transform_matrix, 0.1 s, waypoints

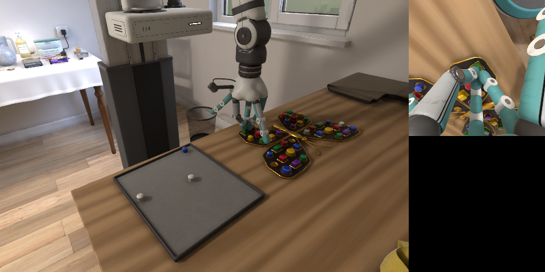R 485 86 39, 0 0 -100, -1 100 0, 1, tips 0 -7 147, 111 -36 131, 6 6 150, -7 7 149, -110 -36 132. Camera 931 -385 385, -70 50 -52, 59 81 -2
matrix: -1.000 -0.011 0.001 0.485 -0.011 1.000 -0.001 0.086 -0.001 -0.001 -1.000 0.039; gripper: 0.001; thumb: 0.000 -0.007 0.147; index: 0.111 -0.036 0.131; middle: 0.006 0.006 0.150; ring: -0.007 0.007 0.149; little: -0.110 -0.036 0.132

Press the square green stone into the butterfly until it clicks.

matrix: -1.000 -0.011 0.001 0.485 -0.011 1.000 -0.001 0.086 -0.001 -0.001 -1.000 0.033; gripper: 0.000; thumb: 0.000 0.011 0.135; index: 0.109 -0.035 0.133; middle: -0.008 -0.010 0.137; ring: 0.006 -0.008 0.136; little: -0.109 -0.036 0.133
